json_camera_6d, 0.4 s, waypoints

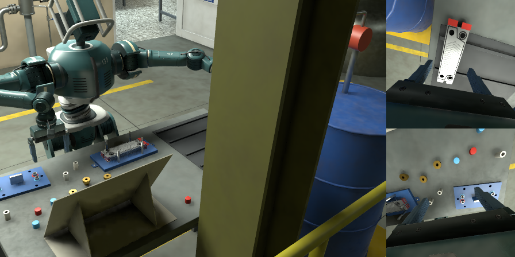R -522 91 1521, -5 87 50, -77 28 -57, 110. L 242 -6 1962, -6 86 51, -76 29 -58, 85. Base. Camera 1041, 6 -86 -50
{"right": {"position": [-0.522, 0.091, 1.521], "rotation": [0.633, 0.415, -0.653, -0.772, 0.281, -0.569], "gripper": 0.110}, "left": {"position": [0.242, -0.006, 1.962], "rotation": [0.651, 0.421, -0.631, -0.757, 0.295, -0.584], "gripper": 0.085}, "base": [0.000, 0.000, 0.000]}

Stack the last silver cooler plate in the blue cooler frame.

{"right": {"position": [-0.522, 0.091, 1.521], "rotation": [0.633, 0.420, -0.650, -0.772, 0.279, -0.572], "gripper": 0.110}, "left": {"position": [0.240, 0.013, 1.971], "rotation": [0.651, 0.421, -0.632, -0.757, 0.295, -0.583], "gripper": 0.070}, "base": [-0.001, 0.000, 0.000]}
